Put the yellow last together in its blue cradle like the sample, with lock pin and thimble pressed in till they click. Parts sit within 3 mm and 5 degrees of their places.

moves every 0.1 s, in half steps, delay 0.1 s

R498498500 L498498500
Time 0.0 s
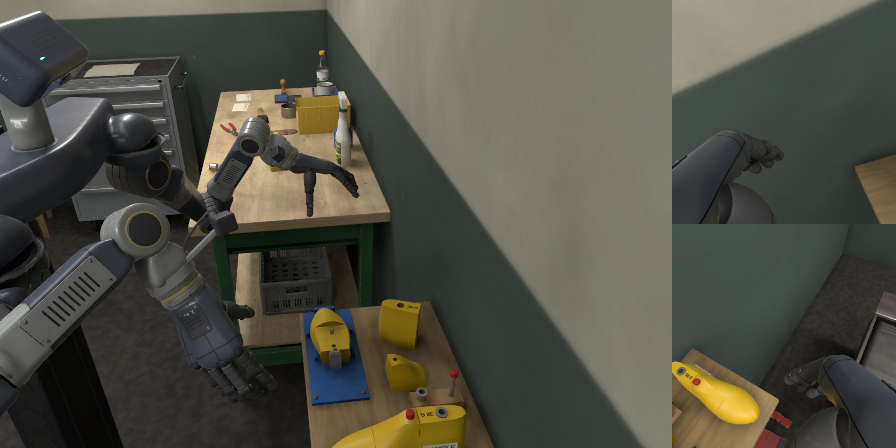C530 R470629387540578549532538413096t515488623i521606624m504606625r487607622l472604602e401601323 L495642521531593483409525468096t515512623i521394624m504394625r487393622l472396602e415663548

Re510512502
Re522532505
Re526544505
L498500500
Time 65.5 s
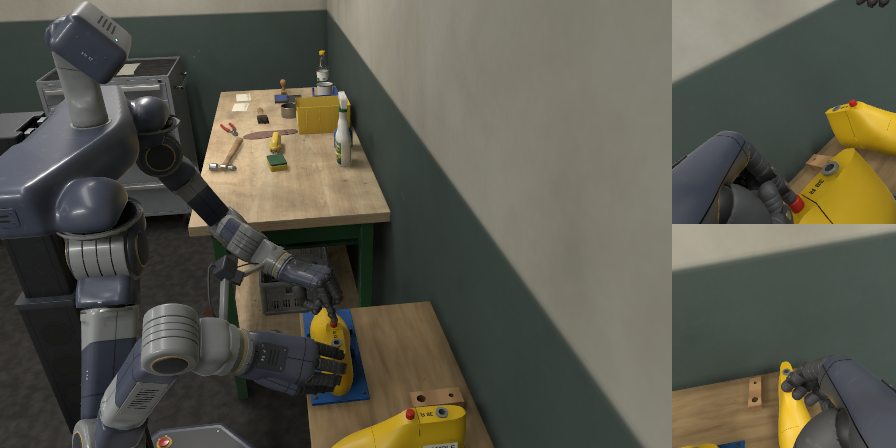C530 R487641397521572567596500471082t515498624i521595626m504595625r488595622l473593608e410671379 L494674456546584470423554533000t521456580i516447626m506456574r490460566l478461560e425676549

L504510500i502512496
L504490496i502513495
L505476480i502511496
L504468460
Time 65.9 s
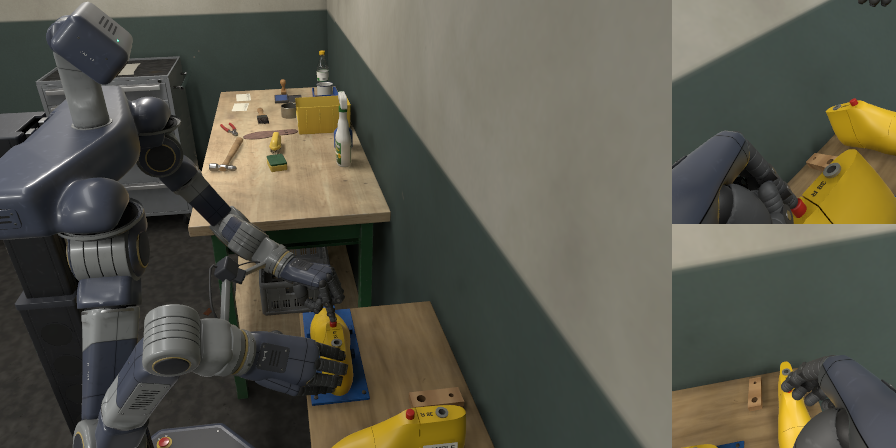C530 R487642396521572567596500471082t515498624i521595626m504595625r488595622l473593608e410671378 L495673455544585471421552533000t521456580i518454624m506456574r490460566l478461560e428675548

L504482444i499496502e554476460
L505504440e542482460
L504522458
L501532482i500498501
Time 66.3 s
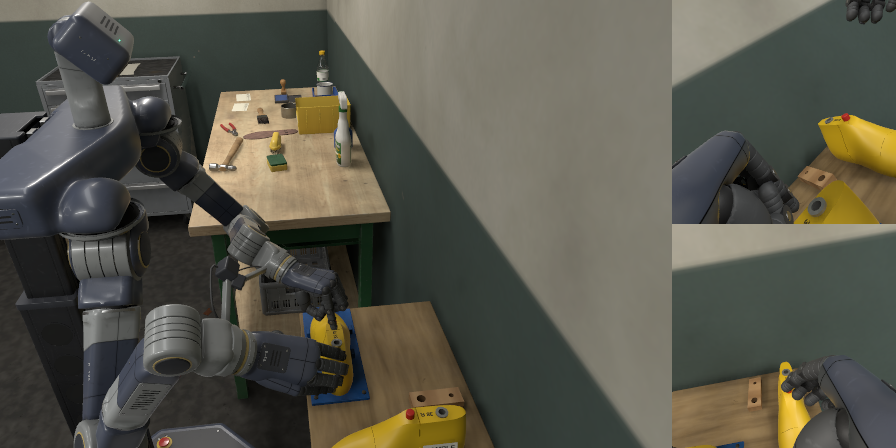C530 R487641396521572567596500471082t515498624i521595626m504595625r488595622l473593608e410671378 L496671444544585472421551534000t521456580i518455623m506456574r490460566l478461560e438670540

L498534498
L498530502i500498501
L498530504i499498501
L500538502
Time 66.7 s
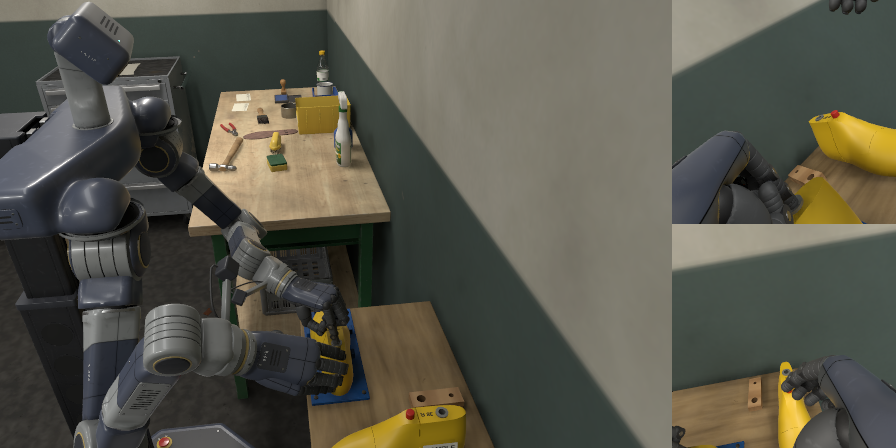C530 R487641397521572567596500471082t515498624i521595626m504595625r488595622l473593608e410671378 L496676441545585471422553533000t521456580i518453624m506456574r490460566l478461560e436672538

L504538502
hold
Li500502499
hold
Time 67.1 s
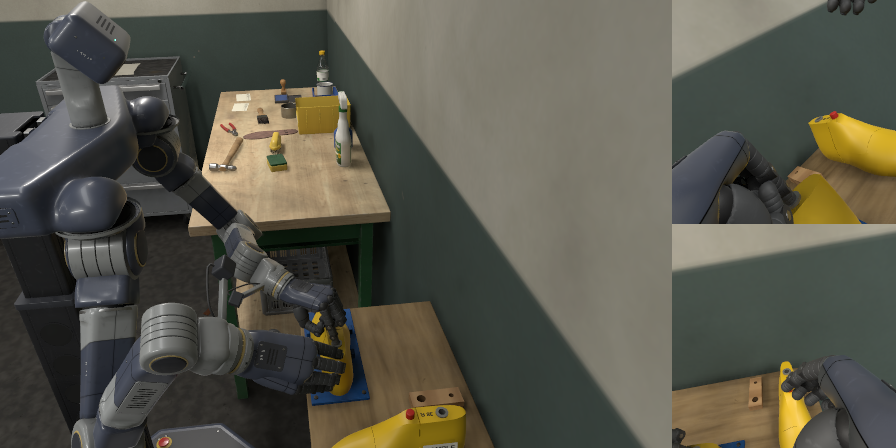C530 R486641397521572567596499471082t515498624i521595626m504595625r488595622l473593608e410671379 L495677442546583470423554533000t521456580i517448626m506456574r490460566l478461560e434673539

L508532502
L508514502i500504499
L508488502i501505499e524484497
L508456504i501505499e536476498
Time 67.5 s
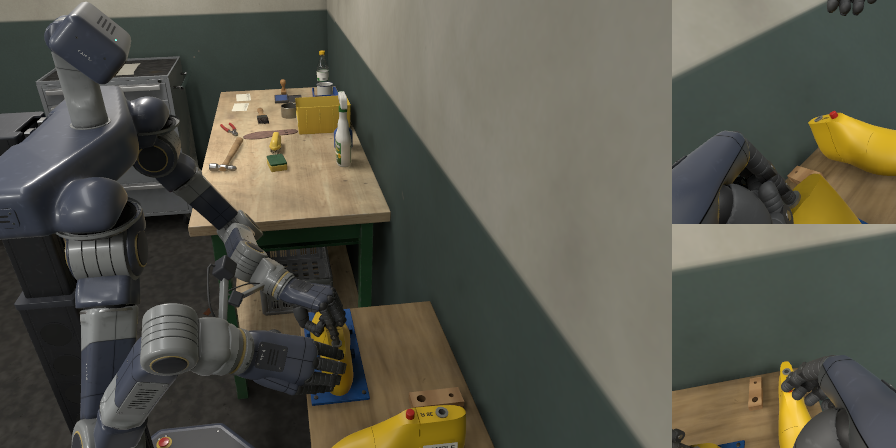C530 R487641397521572567596500471082t515498624i521595626m504595625r488595622l473593608e410671379 L495677442546584470423554533000t521456580i516447626m506456574r490460566l478461560e435673539

L497424512i501504499e536472498
L477416531i500501500e524480509
L462420550i500499500e509488520
L457432562e499494528
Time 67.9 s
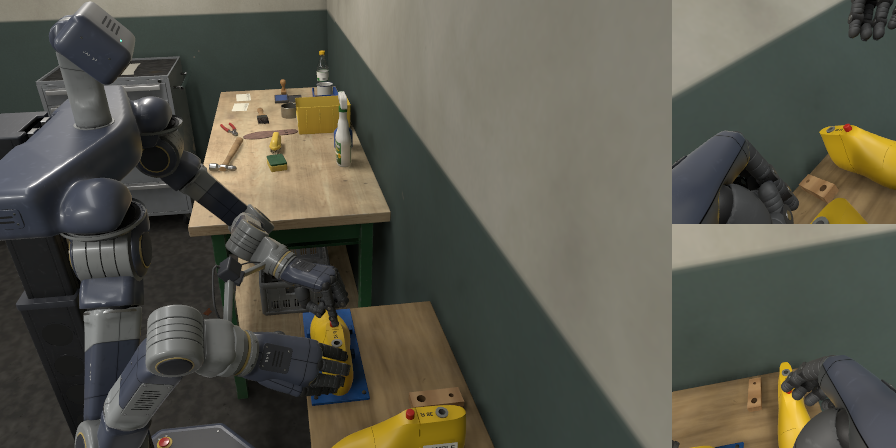C530 R488641396520572567596500471082t515498624i521595626m504595625r488595622l473593608e410671378 L495664445544585472421552533000t521456580i518454624m506456574r490460566l478461560e441668539

L459442564e495496532
L468456555
L476470539
L487484519
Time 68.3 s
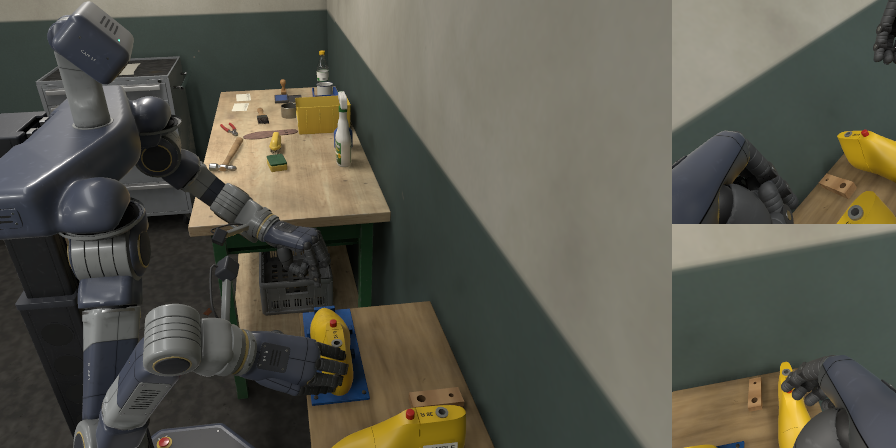C530 R487641396521572567596500471082t515498624i521595626m504595625r488595622l473593608e410671379 L487651457544585471421552533000t521456580i518452624m506456574r490460566l478461559e440668545

hold
L496500502
hold
Li500502500
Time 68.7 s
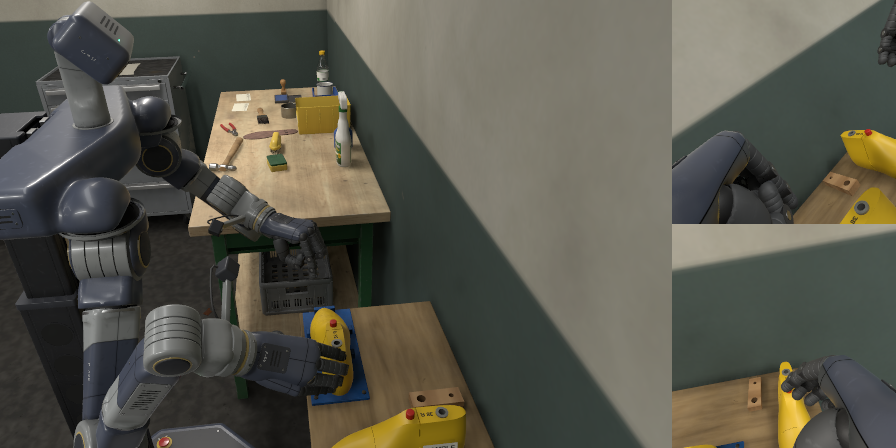C530 R487641396520572567596500471082t515498624i521595626m504595625r488595622l473593608e410671379 L486649460544585472421552533000t521456580i518452624m506456574r490460566l478461559e440667546

Lt500500508i499493502m500500504r500500501
Lt498508529i499474505m499499520r500502513l501502506
Lt496533543i501456503m498478542r499490539l500500526
Lt495551533i503457499m498445544r497453553l496475546
L498498502t496545514i504469495m499447528r498435540l493445539
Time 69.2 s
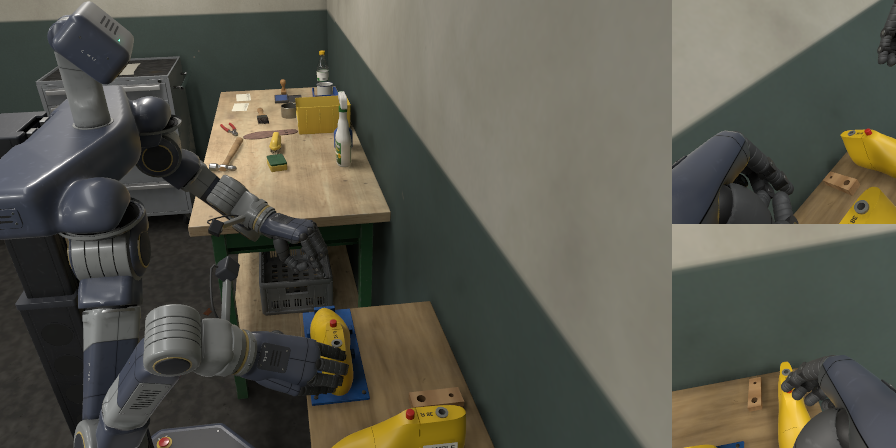C530 R487641396520572567596500471082t515498624i521595626m504595625r488595622l473593608e410671379 L486649460544585472421552533000t520459599i516436628m505457588r490462574l478463563e440667546

Lt498528500i503481496m500464508r499452517l494437515
Lm500483500r500478500l498462498
Lr500489498l501485495
Lm500495500r500492498l501494497
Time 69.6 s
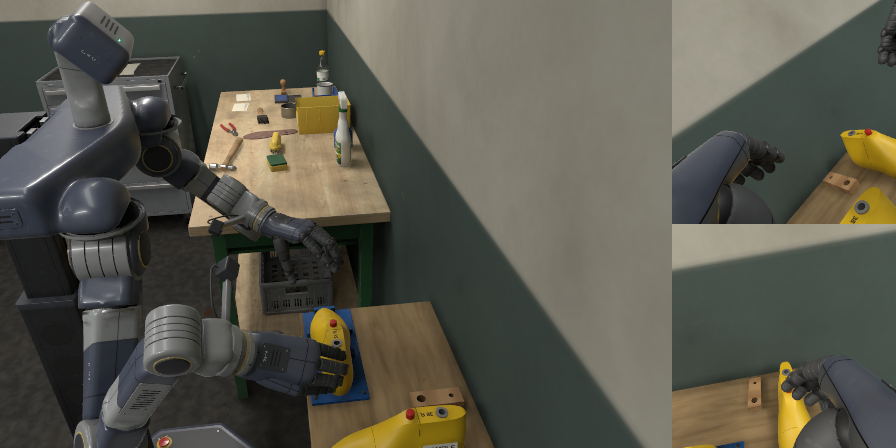C530 R487641396520572567596500471082t515498624i521595626m504595625r488595622l473593608e410671379 L486649460544585472421552533096t515510624i520397625m504401626r488402624l471405607e440667546

hold
hold
hold
hold
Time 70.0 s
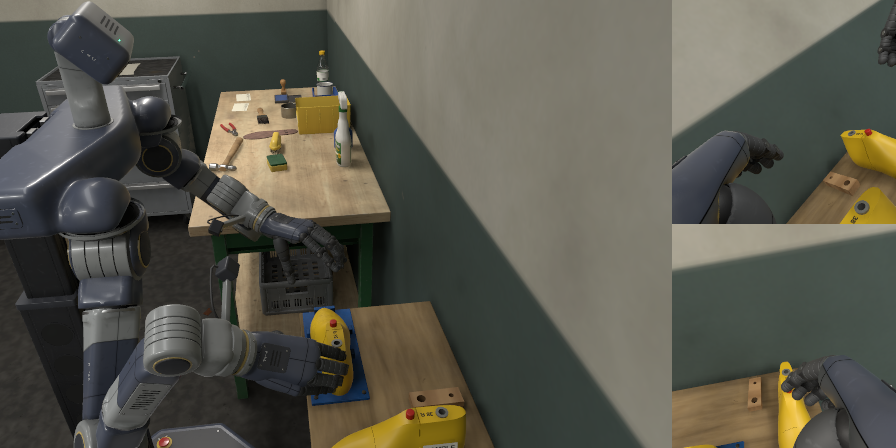C530 R487641396520572567596500471082t515498624i521595626m504595625r488595622l473593608e410671379 L486649460544585472421552533096t515512623i521394624m504394626r488393622l472396602e440667546

hold
hold
hold
hold
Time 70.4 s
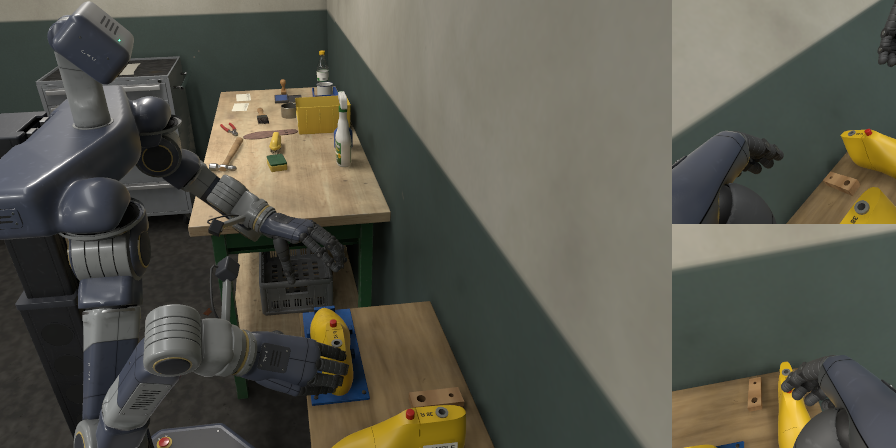C530 R487641396520572567596500471082t515498624i521595626m504595625r488595622l473593608e410671379 L486649460544585472421552533096t515512623i521394624m504394626r488393622l472396602e440667546

hold
hold
